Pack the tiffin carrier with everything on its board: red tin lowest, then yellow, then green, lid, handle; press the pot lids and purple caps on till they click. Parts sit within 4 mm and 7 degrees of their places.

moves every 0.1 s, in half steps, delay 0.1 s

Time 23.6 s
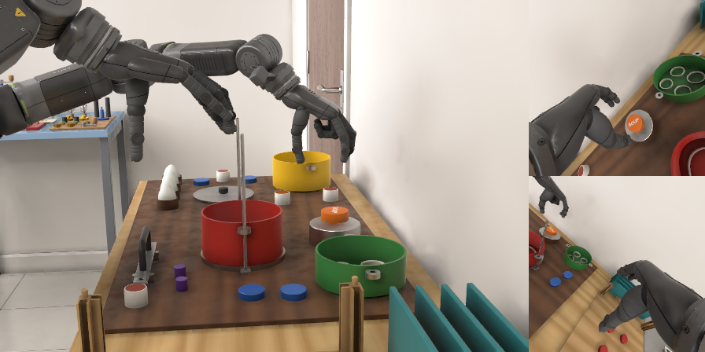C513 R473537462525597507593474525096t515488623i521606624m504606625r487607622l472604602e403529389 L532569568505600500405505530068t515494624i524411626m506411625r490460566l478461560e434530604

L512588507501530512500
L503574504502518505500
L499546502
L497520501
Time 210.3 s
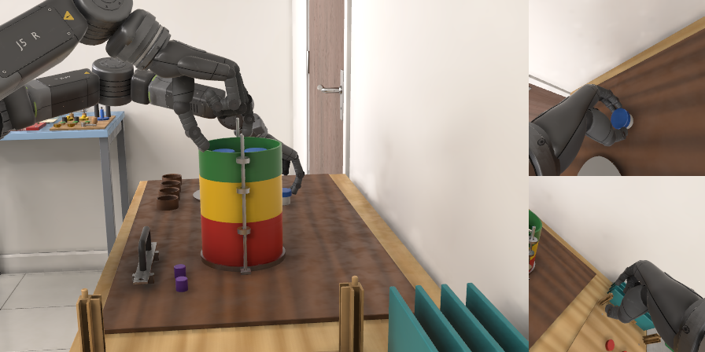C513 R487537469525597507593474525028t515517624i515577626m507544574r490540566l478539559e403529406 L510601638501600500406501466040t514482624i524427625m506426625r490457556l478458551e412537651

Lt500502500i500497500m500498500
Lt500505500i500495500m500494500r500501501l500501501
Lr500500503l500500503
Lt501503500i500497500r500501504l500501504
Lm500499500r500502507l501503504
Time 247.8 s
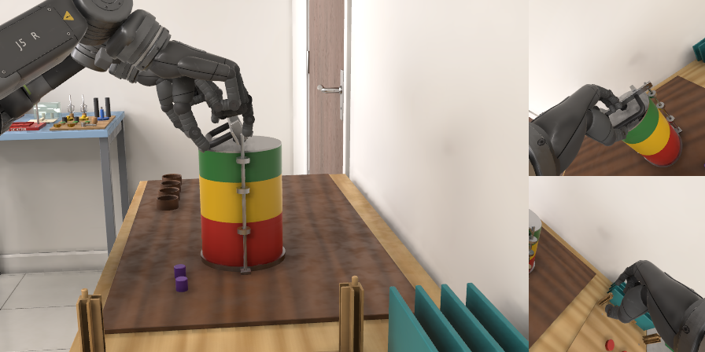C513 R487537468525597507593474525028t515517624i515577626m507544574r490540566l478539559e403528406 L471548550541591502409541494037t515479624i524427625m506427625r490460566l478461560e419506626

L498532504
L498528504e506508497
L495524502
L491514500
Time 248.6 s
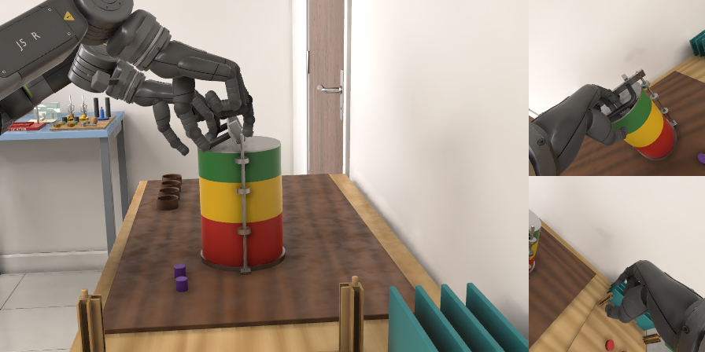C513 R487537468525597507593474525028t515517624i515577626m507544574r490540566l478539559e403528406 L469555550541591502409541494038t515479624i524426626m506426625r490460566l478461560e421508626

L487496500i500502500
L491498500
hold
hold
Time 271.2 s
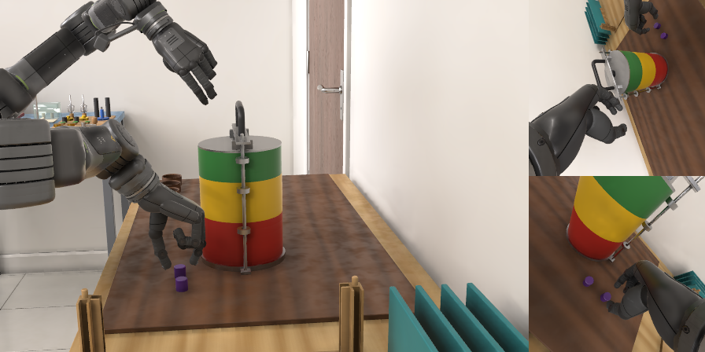C513 R465596513500600500594500534017t515524625i515569625m506544575r490540566l479539560e431536426 L469537585539581544444483581026t515474624i523432625m506433625r490460567l479461559e399507648

L489496530474470498500
L489496530474472498500
L490498531471472499500
L490496531471472499500
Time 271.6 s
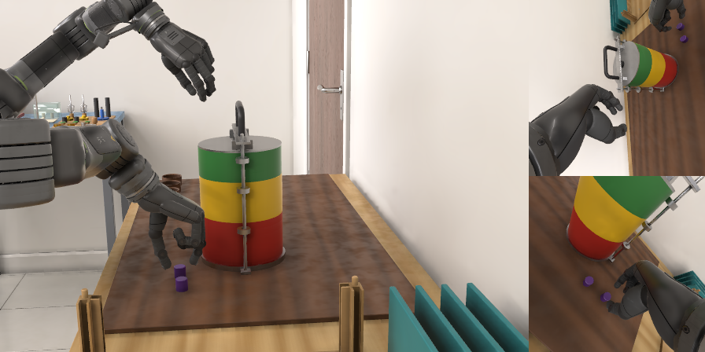C513 R465596513500600500594500534017t515524625i515569625m506544575r490540566l479539560e431536426 L467537591532588535428499569026t515474624i523432625m506433625r490460567l479461559e393511654

L489496530474472498500
L489496530474470498500
L489496530474470498500
L489498530474472498500
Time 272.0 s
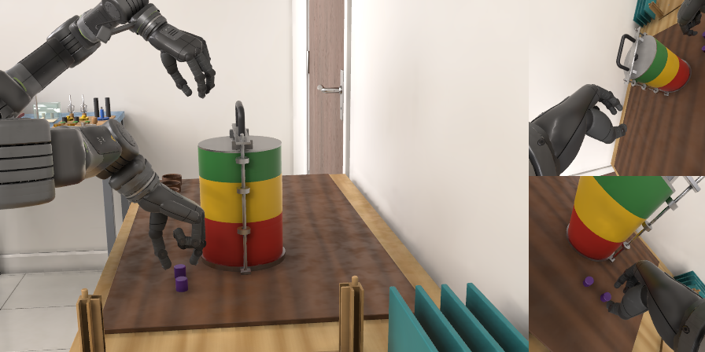C513 R465596513500600500594500534017t515524625i515569625m506544575r490540566l479539560e431536426 L465537597528593525417510554026t515474624i523432625m506433625r490460567l479461559e388515659

L489498530474472498500
L489498530474472498500
L489496530474472498500
L489496530474472498500
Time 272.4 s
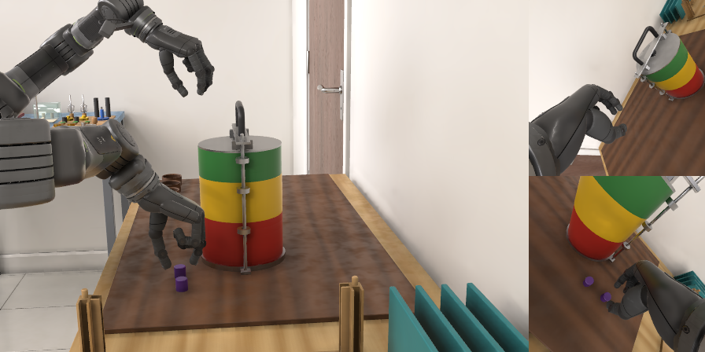C513 R465596513500600500594500534017t515524625i515569625m506544575r490540566l479539560e431536426 L463537603526596511407521531026t515474624i523432625m506433625r490460567l479461559e382520663

L487498529473472499500e467516515
L488498527476472499500
L491496522480478499500
L494498515485484499500
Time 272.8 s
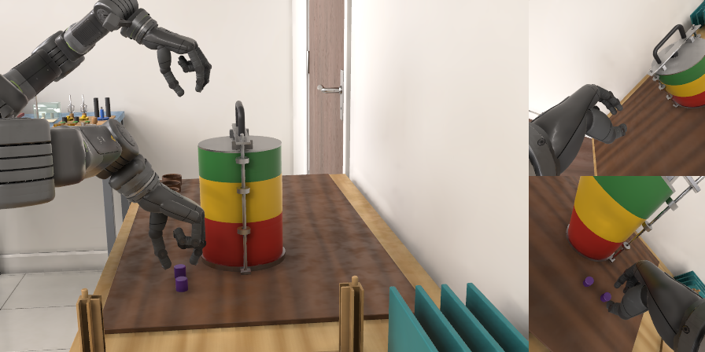C513 R465596513500600500594500534017t515524625i515569625m506544575r490540566l479539560e431536426 L461537608525597500404525510026t515474624i523432625m506433625r490460567l479461559e376524666

L496498507
hold
hold
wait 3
L498498495
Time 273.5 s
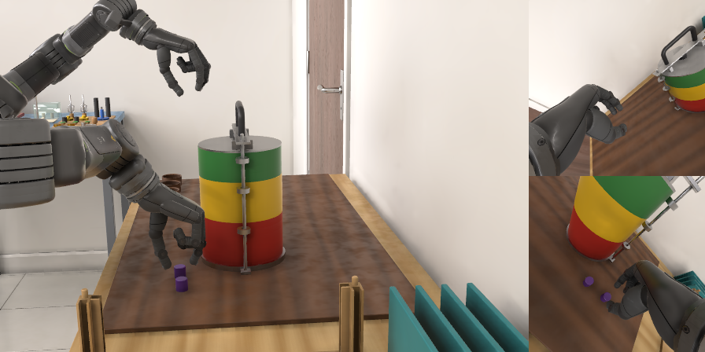C513 R465596513500600500594500534017t515524625i515569625m506544575r490540566l479539560e431536426 L461537609525597498404526508026t515474624i523432625m506433625r490460567l479461559e375525667

hold
hold
hold
R498506499
R499516497
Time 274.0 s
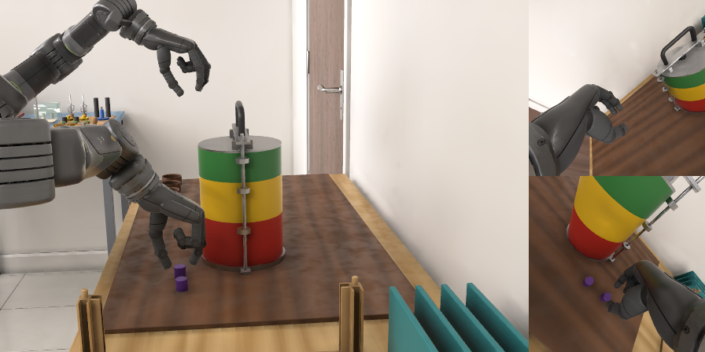C513 R465596513500600500594500534017t515524625i515569625m506544575r490540566l479539560e431536426 L461537609525597498404526508026t515474624i523432625m506433625r490460567l479461559e376524666

R499528497
R499534497e504514502
R498530499e504510502
R498522499
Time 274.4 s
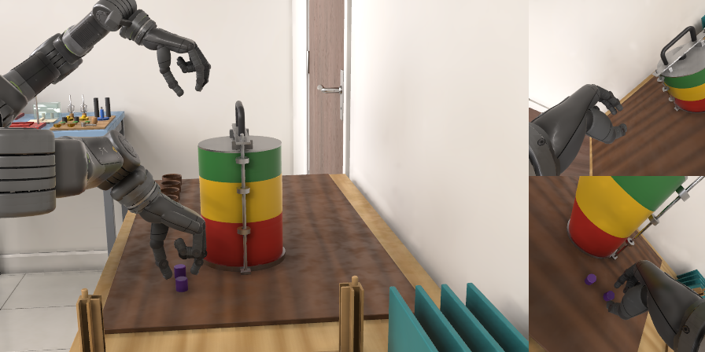C513 R465603513500600500594500534017t515524625i515569625m506544575r490540566l479539560e432539427 L461537609525597498404526508026t515474624i523432625m506433625r490460567l479461559e376524667

R498512499
L496498498
hold
hold
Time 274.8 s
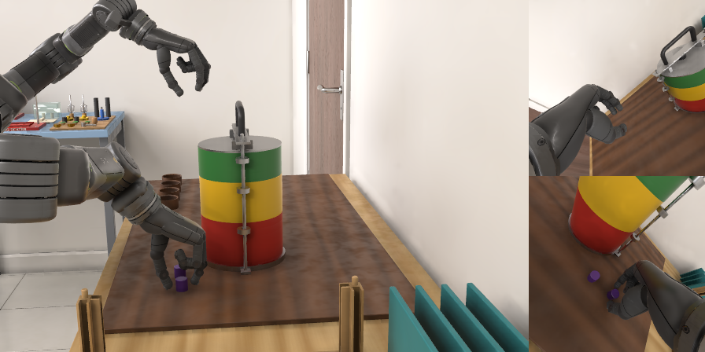C513 R465605513500600500594500534017t515524625i515569625m506544575r490540566l479539560e432540427 L461537608525597498404525508026t515474624i523432625m506433625r490460567l479461559e375524667

hold
Rt500506500i500495500
hold
Rt500506500i500495500
Rt500505500i501495500
Rt500505500i501495500
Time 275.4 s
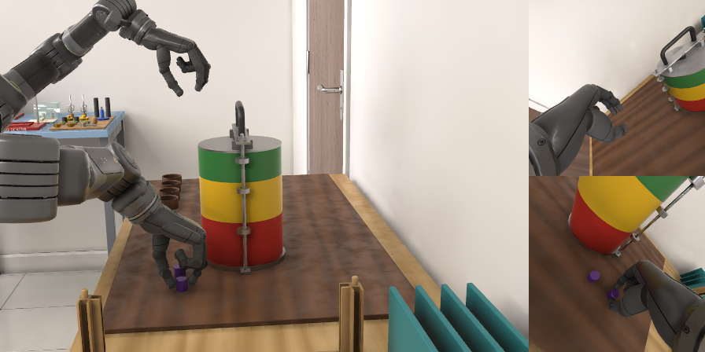C513 R465605513500600500594500534008t515531625i515564626m506543574r490540566l479539560e432540427 L461537609525597498404526508026t515474624i523432625m506433625r490460567l479461559e375524667

Rt500502499i500498499
Rt500505498i500495498m500500498r500500498l500500499
Rm500500497r500500497l500500497
R498490499t501506499i501495499
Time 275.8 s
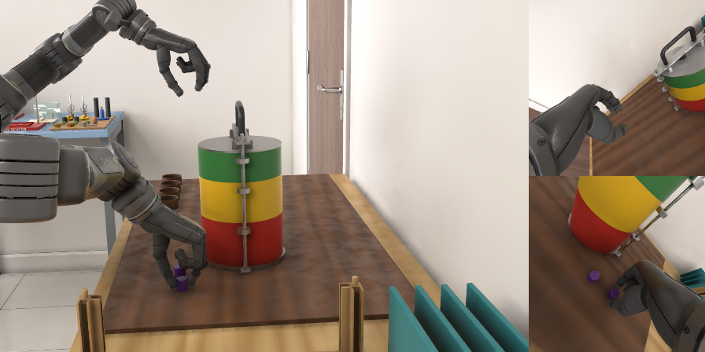C513 R465605513500600500594500534007t515532624i515563625m506544573r490540564l478539558e432540427 L461537609525597498404526508026t515474624i523432625m506433625r490460567l479461559e375524667

R498474499m500500497r500500497l501500497
R500452504
R501432512m500500497r500501498l500501498
R503414520e503448515
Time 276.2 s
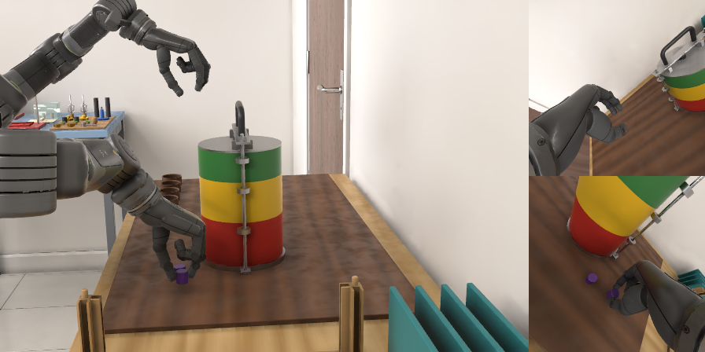C513 R465599514500600500594500534006t515532625i516563626m506544570r490540562l479539556e432536427 L461537608525597498404526508026t515474624i523432625m506433625r490460567l479461559e375524667

R504402522
R506396523
R503394524
R503394524
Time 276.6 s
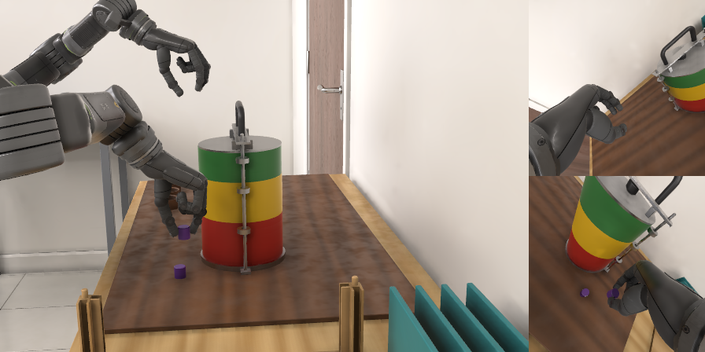C513 R466576519500600500594500534006t515532625i516563626m506544569r490541561l478540555e432525432 L461537609525597498404526508026t515474624i523432625m506433625r490460567l479461559e375524667

R504396522e497444528
R508398523
R515396524
R528400524
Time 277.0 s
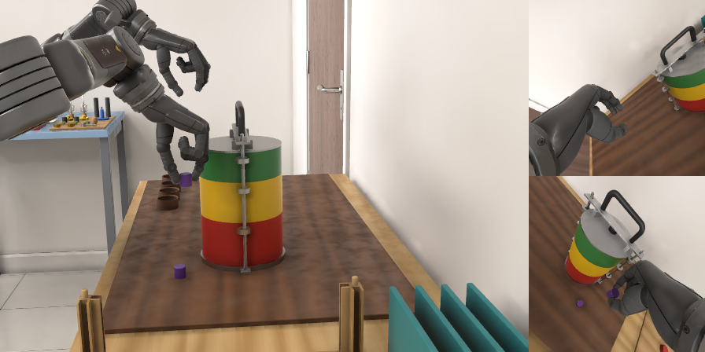C513 R468555524500600500594500534006t515532625i516563626m506544569r490541561l478540555e432514438 L461537609525597498404526508026t515474624i523432625m506433625r490460567l479461559e376524667

R547412522
R567428519e510472546
R583446514
R581464509
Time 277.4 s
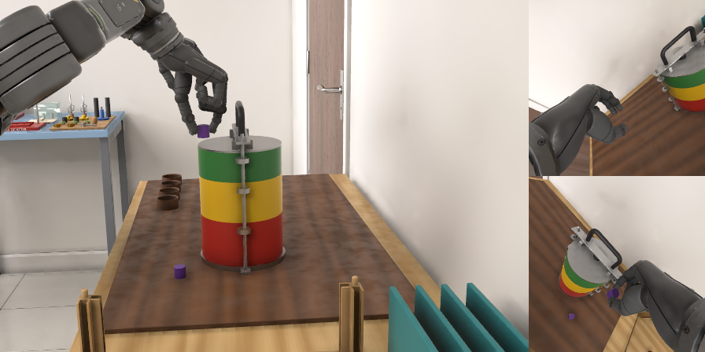C513 R479541528500600500594500534006t515532625i516563626m506544569r490541561l478540555e434509447 L461537609525597498404526508026t515474624i523432625m506433625r490460567l479461559e376524667

R563482504
R536494501
R513502498
R501506498
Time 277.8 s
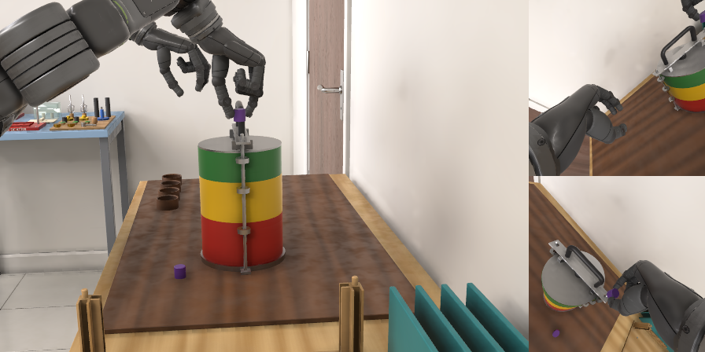C513 R491538530500600500594501534006t515532625i516563626m506544569r490541561l478540555e436510451 L461537609525597498404525508026t515474624i523432625m506433625r490460567l479461559e376524667

hold
R498502499
hold
R497500496
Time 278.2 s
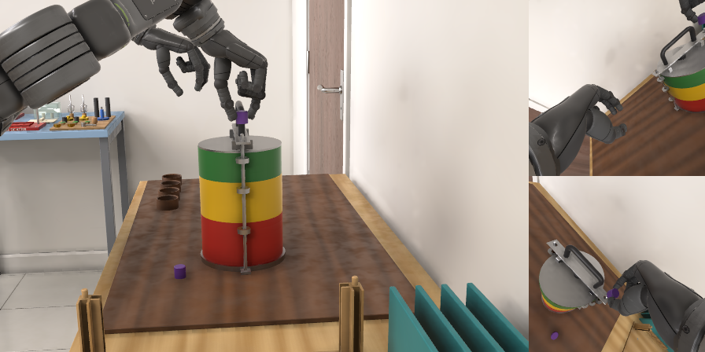C513 R491539530500600500594500534006t515532625i516563626m506544569r490541561l478540555e437510451 L461537609526597498404526508026t515474624i523432625m506433625r490460567l479461559e375524667

hold
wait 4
R497498496
hold
hold
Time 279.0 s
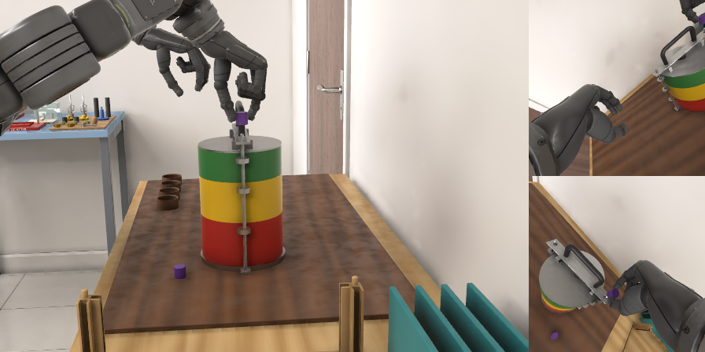C513 R491539530500600500594500534006t515532625i516563626m506544569r490541561l478540555e436510451 L461537609525597498404526508026t515474624i523432625m506433625r490460567l479461559e375524667

hold
R499500497502500501500
R499506497501500503500
R497510496502500505500
R497510496502500505500
R499508497
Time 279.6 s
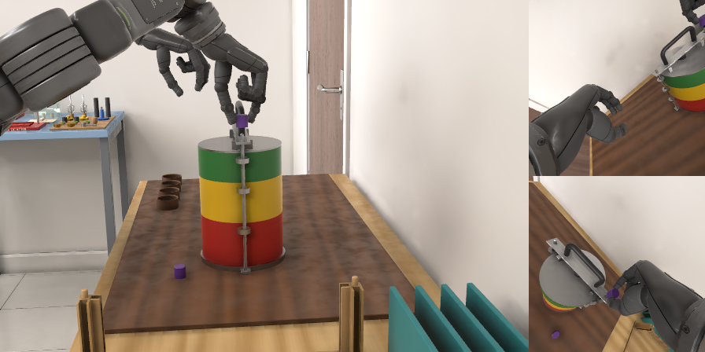C513 R490541530497600501594502534006t515532625i516563626m506544569r490541561l478540555e437512450 L461537609525597498404526508026t515474624i523432625m506433625r490460567l479461559e376524667

R499510497
R497510496
R497510496
R498510499
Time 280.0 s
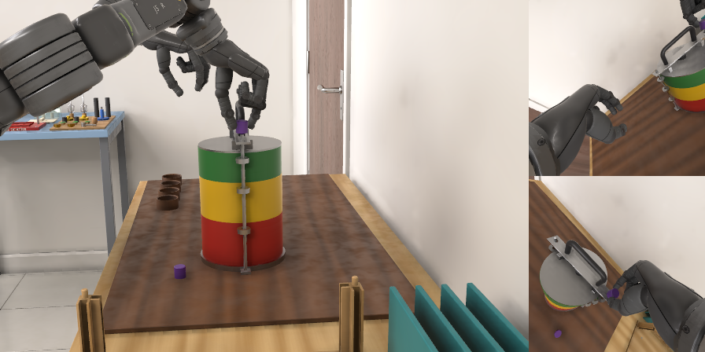C513 R491543529497600501594503534006t515532625i516563626m506544569r490541561l478540555e437513450 L461537609525597498404526508026t515474624i523432625m506433625r490460567l479461559e375524667

R498510499
R498510499
hold
hold
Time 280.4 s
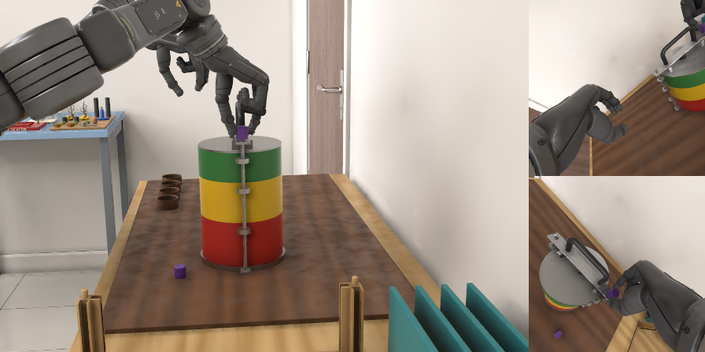C513 R491546530497600501594503534006t515532625i516563626m506544569r490541561l478540555e438514449 L461537609525597498404526508026t515474624i523432625m506433625r490460567l479461559e375524667

R497498496
hold
hold
Rt501503499i500497499
Rt499500500i500499500
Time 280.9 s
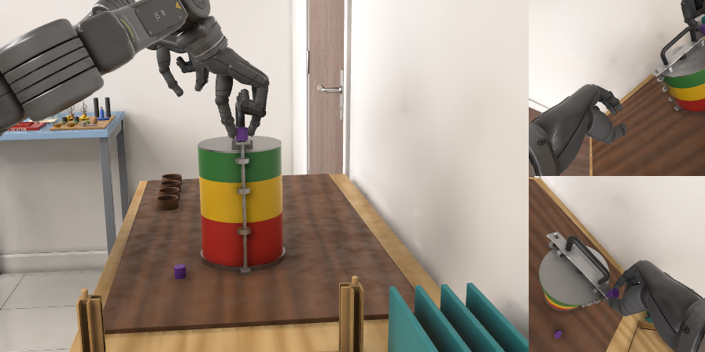C513 R491546529497600501594503534006t516532625i516563626m506544569r490541561l478540555e438514449 L461537609525597498404526508026t515474624i523432625m506433625r490460567l479461559e375524667

Rt500499500i500501500
Rt500498500i500502500
Rt500498500i500503500
Rt500497500i500503500
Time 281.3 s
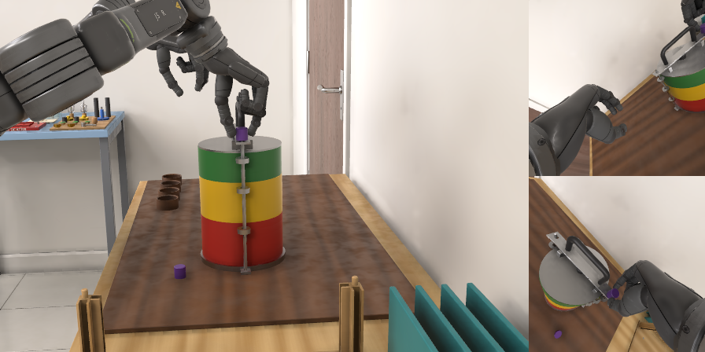C513 R491546529497600501594503534010t515530625i516565626m506544569r490541561l478540555e438514449 L461537609525597498404526508026t515474624i523432625m506433625r490460567l479461559e375524667

Rt500496500i500503500m500500501r500500501l500500501
Ri500501500m500500502r500500502l500499502
Ri499500500r500499503l501499503
Rm500500502r500499503l501499503
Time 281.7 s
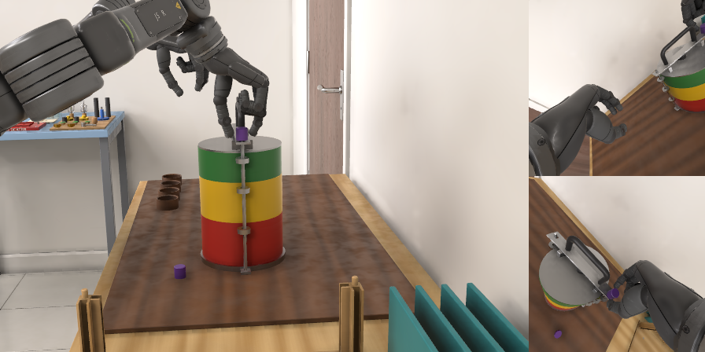C513 R491546529497600501594503534014t515526625i516568626m506544570r490541563l478539557e438514449 L461537609525597498404526508026t515474624i523432625m506433625r490460567l479461559e375524667

R498492499m500500502l500500502
R498480499m500500502r500500502l500500502
R504472500m500500502
R515470501499500497500m500500502e500484518
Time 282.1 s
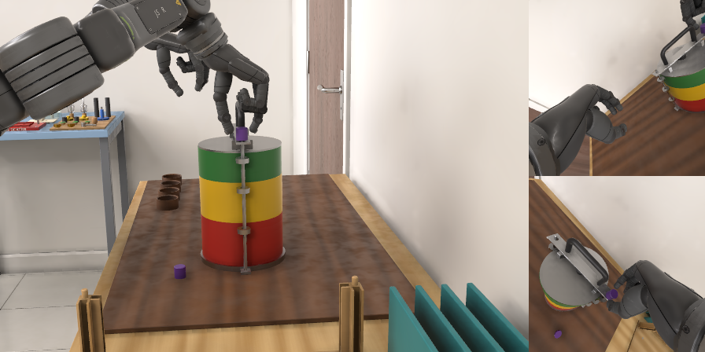C513 R491542530497600501594503534014t515526625i515568626m506543573r490540566l479539559e438513450 L461537609525597498404526508026t515474624i523432625m506433625r490460567l479461559e375524667

R523476503m500500502e500486518
R527488505500500496500
R521500502500500496500
R510506498
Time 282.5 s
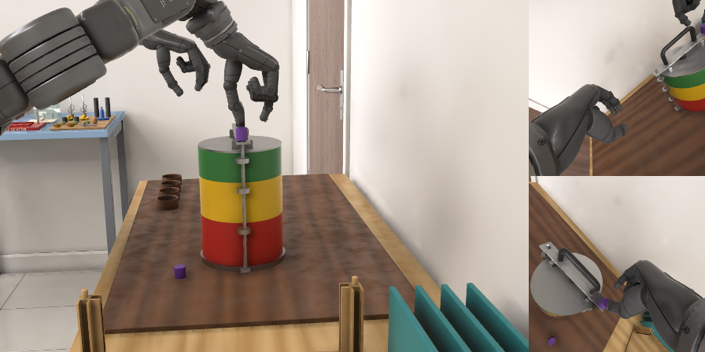C513 R497540531499600500594500534014t515526625i515568626m506543574r490540566l479539560e438511454 L461537609525597498404526508026t515474624i523432625m506433625r490460567l479461559e375524667

R501506498
R496506498
R496508498
R497512496
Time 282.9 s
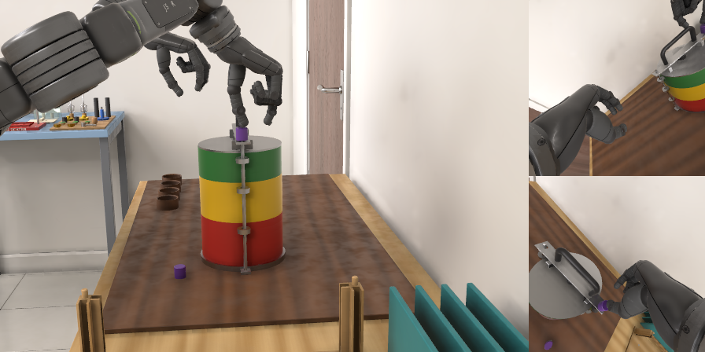C513 R496542531500600501594500534014t515526625i515568626m506543574r490540566l479539560e438512453 L461537609526597498404526508026t515474624i523432625m506433625r490460567l479461559e375524667

R499518497
R499526497
R501532498t500499500
R502540496
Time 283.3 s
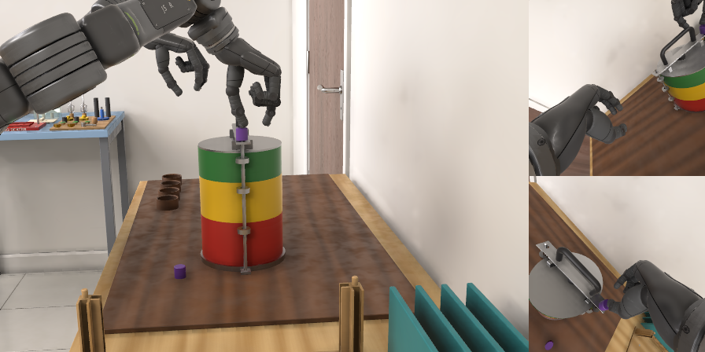C513 R496542531500600501594500534012t515529623i515568626m506543574r490540566l479539560e439513453 L460537609526597498404526508026t515474624i523432625m506433625r490460567l479461559e375524667

R505540496
R505540496t501496502
hold
Rt500494502
hold
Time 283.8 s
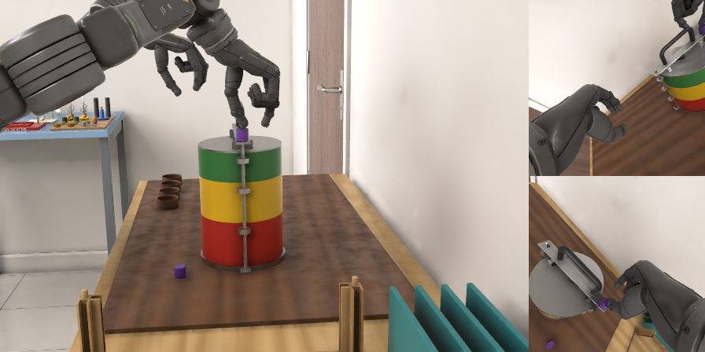C513 R496542531500600501594500534011t515530623i515568626m506543574r490540566l479539560e439513453 L460537609526597498404526508026t515474624i523432625m506433625r490460567l479461559e376524667

R505536498t501491503i500502500
R502520496t501490503
R497500496500500500500t501489503
R497482496t501488502
R488466496t501488502
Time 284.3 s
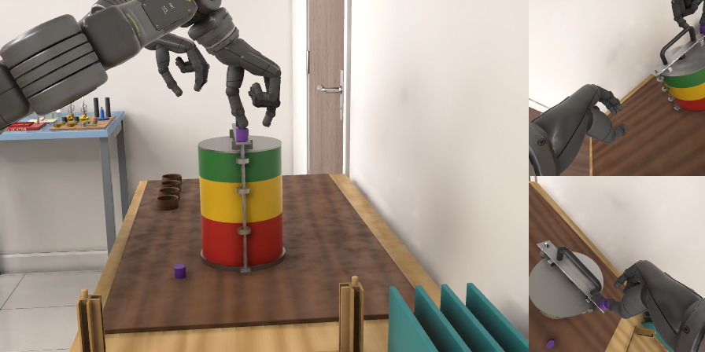C513 R496542531498600501594501534016t515525625i515569626m506543574r490540566l479539560e439513453 L461537609525597498404525508026t515474624i523432625m506433625r490460567l479461559e376524667

R459462492t500498500e482476484
R424476490t500505499e475478466
R404500486e473486457
R397522484t500505499e477498454
